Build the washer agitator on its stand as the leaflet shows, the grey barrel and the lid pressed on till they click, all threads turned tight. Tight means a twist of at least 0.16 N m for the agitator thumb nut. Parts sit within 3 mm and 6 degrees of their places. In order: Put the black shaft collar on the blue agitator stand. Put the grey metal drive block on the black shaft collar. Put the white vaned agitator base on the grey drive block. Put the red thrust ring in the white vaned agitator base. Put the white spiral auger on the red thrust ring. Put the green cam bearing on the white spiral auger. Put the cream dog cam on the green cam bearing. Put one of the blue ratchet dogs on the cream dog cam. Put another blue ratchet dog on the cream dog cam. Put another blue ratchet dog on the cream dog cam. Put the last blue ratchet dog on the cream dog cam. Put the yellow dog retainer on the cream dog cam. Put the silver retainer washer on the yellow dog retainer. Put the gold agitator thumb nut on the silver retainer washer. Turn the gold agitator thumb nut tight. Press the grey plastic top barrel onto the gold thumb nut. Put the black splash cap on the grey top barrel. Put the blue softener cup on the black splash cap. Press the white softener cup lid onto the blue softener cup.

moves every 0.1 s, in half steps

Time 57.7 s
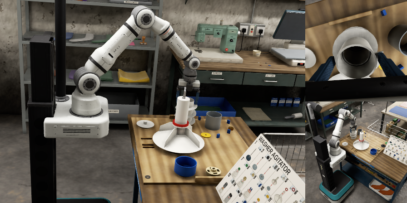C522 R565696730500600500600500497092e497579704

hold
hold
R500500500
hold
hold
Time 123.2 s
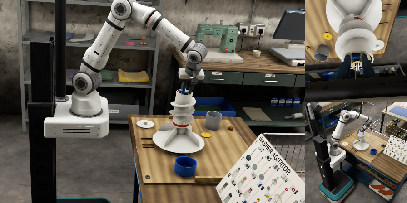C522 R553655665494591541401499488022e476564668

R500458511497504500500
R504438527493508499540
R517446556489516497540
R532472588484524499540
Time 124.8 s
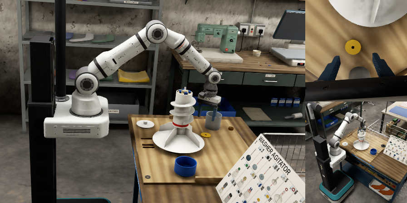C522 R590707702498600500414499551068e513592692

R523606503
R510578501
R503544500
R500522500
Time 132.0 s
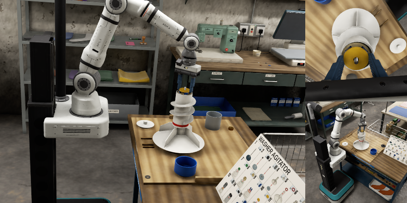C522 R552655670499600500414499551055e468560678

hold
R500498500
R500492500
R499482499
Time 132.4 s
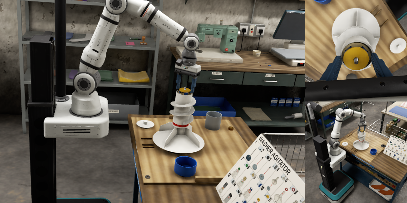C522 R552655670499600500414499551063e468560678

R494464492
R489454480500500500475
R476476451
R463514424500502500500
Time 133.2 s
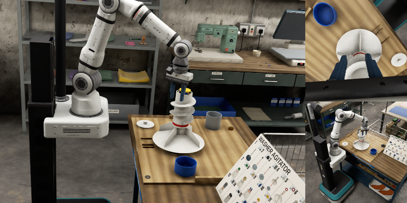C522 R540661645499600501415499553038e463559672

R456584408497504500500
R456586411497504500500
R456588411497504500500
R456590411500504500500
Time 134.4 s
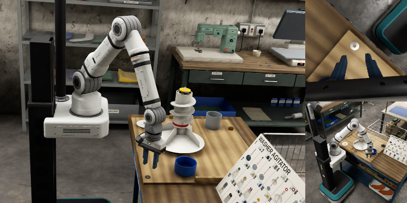C522 R515718595499600501419499559038e482581632

R496534487
R499518496
hold
hold
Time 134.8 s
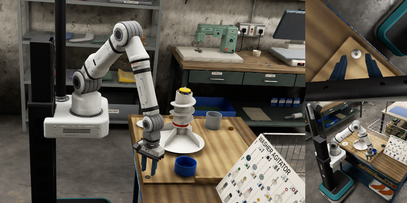C522 R515723594500600500419499559038e483584629

hold
hold
R500508500
R500518500
R500526500
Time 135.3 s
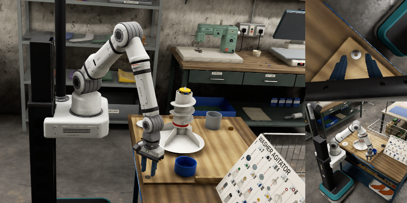C522 R514724594500600500419499559038e484585628

R500526500
R499520501
R500512500500500500478
hold
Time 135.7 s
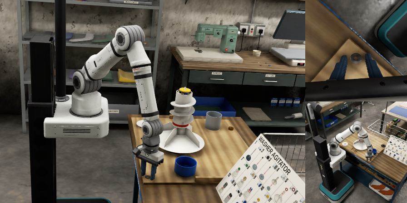C522 R514728594500600500419499559038e486588626

hold
hold
hold
hold
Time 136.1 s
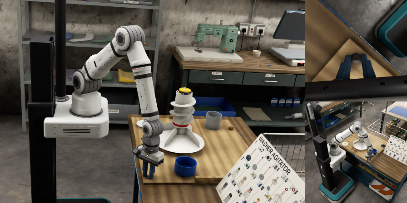C522 R515728594500600500419500559021e486588626

R499500501
R499494501
R500478503
R507438513
R514402528
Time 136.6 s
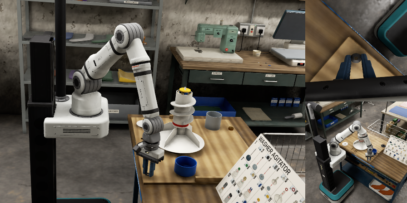C522 R515723595500600500420499559021e484584629

R524386549
R531388565
R539394575
R541396580
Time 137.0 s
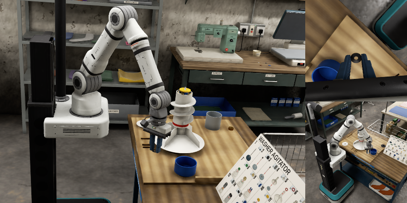C522 R521700607500600500420500559021e476570646

R543400587
R544404589
R546408590
R546410590
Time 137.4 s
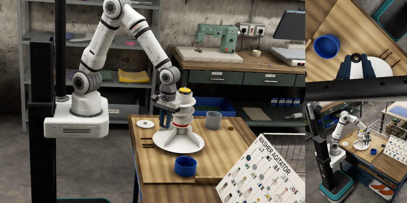C522 R530680625499600500420500559021e468562662

R549410593
R550412595
R551416596
R550418597
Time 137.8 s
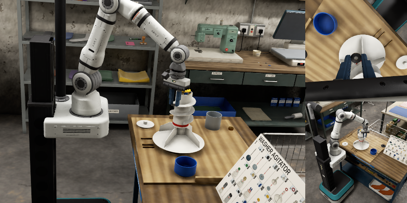C522 R540661645499600499420500559021e463559672

R550422600
R550430600
R544454586
R536478566
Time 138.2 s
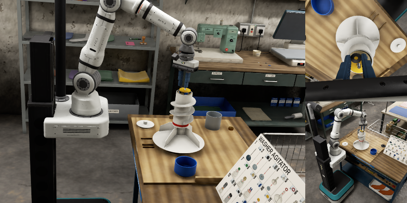C522 R550647665499600499420500559021e463559677

R521498538
R510506516
R503510503
R501508501
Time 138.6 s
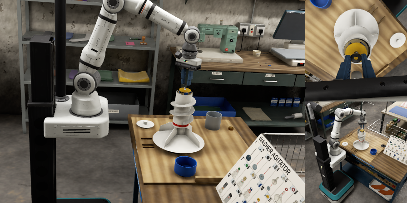C522 R552648670500600500420500559021e465559678

hold
R500502500
hold
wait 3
R499502501
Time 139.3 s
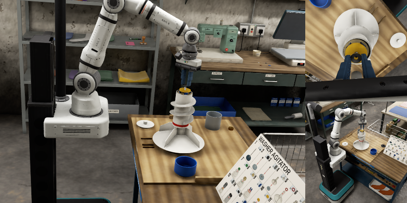C522 R553648670500600500420500559021e465559678

R499506501
R501508501
R501510501
R500510500
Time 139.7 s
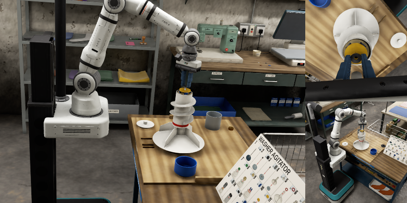C522 R553650670499600500420500559021e466560678

R500510500
R500510500
R500510500
R500510500
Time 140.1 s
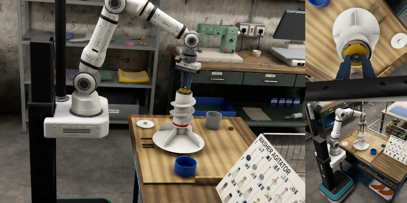C522 R553652670499600500420500559021e467560678

R500510500
R500508500
R500506500
R500504500
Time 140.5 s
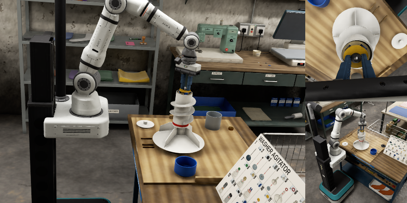C522 R553654670500600500420500559021e467560678

hold
hold
R500502500501500501512
hold
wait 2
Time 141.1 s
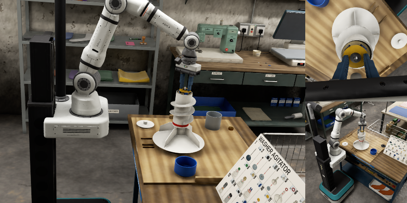C522 R553654670499600501420499559033e468560678

hold
hold
R500498500
R500490500
R510478501500502500500
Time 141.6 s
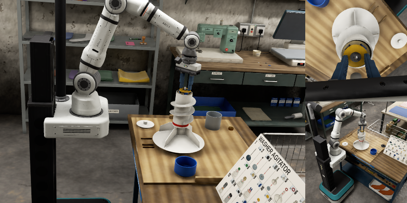C522 R553653670499600501420499559033e467560678

R525466506501506499500
R555480515503512497509
R585518528504518496500
R605552539506524494500
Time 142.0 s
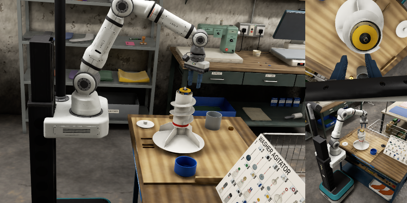C522 R566652674501600503426499567041e475563678

R609570546507530493500
R603576549506532491500
R601580552507534490500
R599582556507536490500
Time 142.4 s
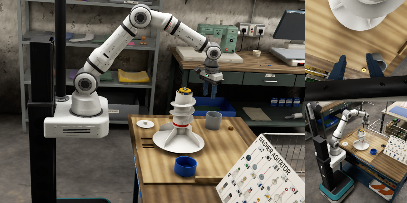C522 R587668685507600506444499583042e494574681

R595582560506536489500
R592582563506534489500
R589582569506530489500
R588582570504526490500
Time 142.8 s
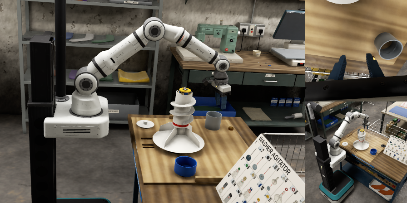C522 R606685698515599507464499593042e510588686

R584582575503520492500
R578582577501514493500
R575582580
R568582582
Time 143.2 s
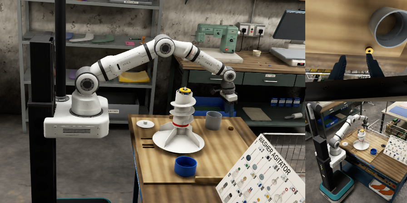C522 R622702714519598506472500596042e524609695

R561586580
R548578568
R531566548
R516544527
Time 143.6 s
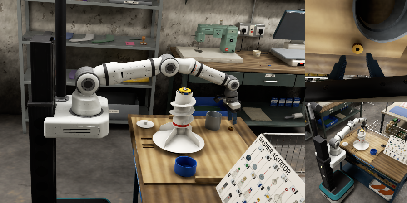C522 R631718727519598506472500596042e532635703

R507524513
R504510504
hold
hold
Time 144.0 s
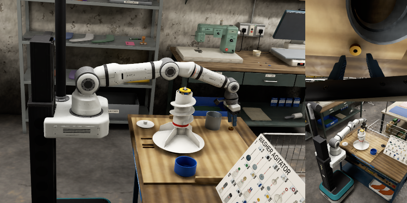C522 R632720728519598506472500596042e532640704

hold
hold
R499506499
R499514499
R499524499
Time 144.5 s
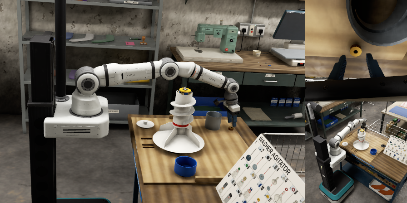C522 R632721727520598506472500596042e532640704

R500530500
R500528500
R499522501
R500512500
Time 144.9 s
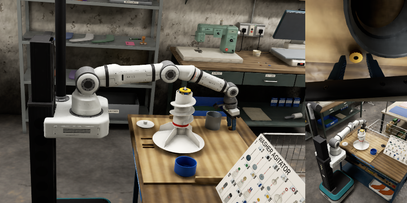C522 R632727727519598506472500596042e533644704

R500506500500500500478
R500502500
hold
hold
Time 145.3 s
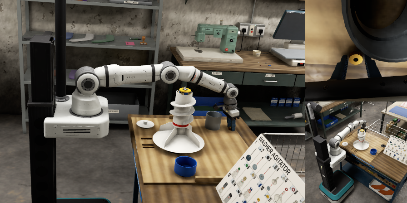C522 R632728728519598506472500596031e533645704

hold
hold
R500498500
R500490500500500500493
R499476499500500500504
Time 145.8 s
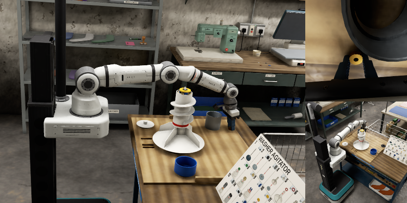C522 R632727728519598506472500596026e533644704

R496438496
R490400493
R477378483
R463378472
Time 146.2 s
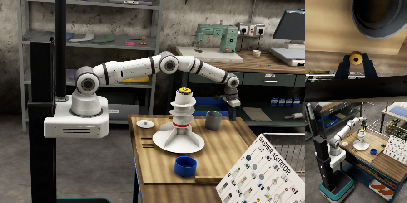C522 R630710726520598506472500596026e530629703

R446386461
R432396452499496501500
R423408447499476501500
R419420442500454503500
